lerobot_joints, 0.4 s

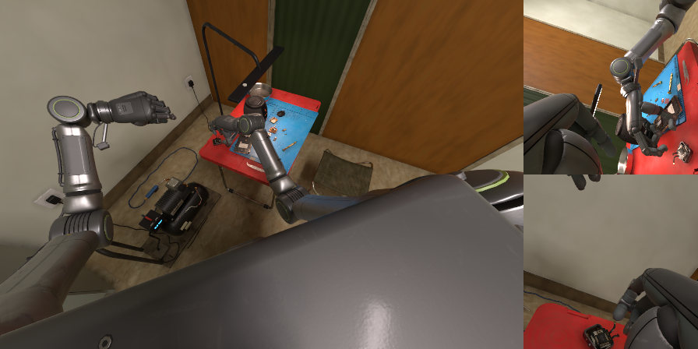R joints 27 -6 90 21 -65 -18, 726 -27 37, 21 28 -94, 83 45 32, 25, tips 20 26 128, 20 86 130, 8 52 88, -11 48 78, -25 46 71. L joints 39 21 86 84 -83 -89, 723 135 205, 49 -49 -72, 31 87 -38, 11, tips 18 -35 148, 18 -77 150, 7 -52 88, -12 -48 78, -26 -46 71. Torso joints 380. Camera 119 -22 654, 49 -18 -85, -33 -94 0
{"right_j1.pos": 27.3, "right_j2.pos": -6.1, "right_j3.pos": 89.7, "right_j4.pos": 21.4, "right_j5.pos": -64.9, "right_j6.pos": -18.2, "right_grip.pos": 22, "right_thumb_x.pos": 19.6, "right_thumb_y.pos": 25.6, "right_thumb_z.pos": 128.2, "right_index_x.pos": 19.5, "right_index_y.pos": 85.6, "right_index_z.pos": 130.0, "right_middle_x.pos": 7.7, "right_middle_y.pos": 51.6, "right_middle_z.pos": 87.8, "right_ring_x.pos": -11.4, "right_ring_y.pos": 48.0, "right_ring_z.pos": 78.2, "right_little_x.pos": -25.0, "right_little_y.pos": 46.2, "right_little_z.pos": 71.0, "left_j1.pos": 39.3, "left_j2.pos": 21.0, "left_j3.pos": 86.0, "left_j4.pos": 84.2, "left_j5.pos": -82.7, "left_j6.pos": -88.5, "left_grip.pos": 10, "left_thumb_x.pos": 17.8, "left_thumb_y.pos": -35.4, "left_thumb_z.pos": 148.5, "left_index_x.pos": 18.4, "left_index_y.pos": -77.1, "left_index_z.pos": 150.0, "left_middle_x.pos": 7.3, "left_middle_y.pos": -51.7, "left_middle_z.pos": 88.4, "left_ring_x.pos": -11.6, "left_ring_y.pos": -48.0, "left_ring_z.pos": 78.4, "left_little_x.pos": -25.6, "left_little_y.pos": -46.3, "left_little_z.pos": 70.7, "t1.pos": 380.4}

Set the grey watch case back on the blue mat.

{"right_j1.pos": 27.1, "right_j2.pos": -6.6, "right_j3.pos": 90.5, "right_j4.pos": 24.1, "right_j5.pos": -65.6, "right_j6.pos": -40.5, "right_grip.pos": 22, "right_thumb_x.pos": 19.7, "right_thumb_y.pos": 25.4, "right_thumb_z.pos": 128.2, "right_index_x.pos": 19.3, "right_index_y.pos": 85.2, "right_index_z.pos": 130.0, "right_middle_x.pos": 7.7, "right_middle_y.pos": 51.5, "right_middle_z.pos": 87.7, "right_ring_x.pos": -11.5, "right_ring_y.pos": 47.9, "right_ring_z.pos": 78.4, "right_little_x.pos": -24.7, "right_little_y.pos": 46.3, "right_little_z.pos": 71.1, "left_j1.pos": 45.7, "left_j2.pos": 22.8, "left_j3.pos": 91.9, "left_j4.pos": 74.6, "left_j5.pos": -91.7, "left_j6.pos": -85.5, "left_grip.pos": 10, "left_thumb_x.pos": 17.9, "left_thumb_y.pos": -35.4, "left_thumb_z.pos": 148.5, "left_index_x.pos": 18.4, "left_index_y.pos": -76.9, "left_index_z.pos": 150.0, "left_middle_x.pos": 7.3, "left_middle_y.pos": -52.3, "left_middle_z.pos": 87.6, "left_ring_x.pos": -11.6, "left_ring_y.pos": -48.5, "left_ring_z.pos": 77.8, "left_little_x.pos": -25.0, "left_little_y.pos": -46.6, "left_little_z.pos": 70.4, "t1.pos": 380.3}
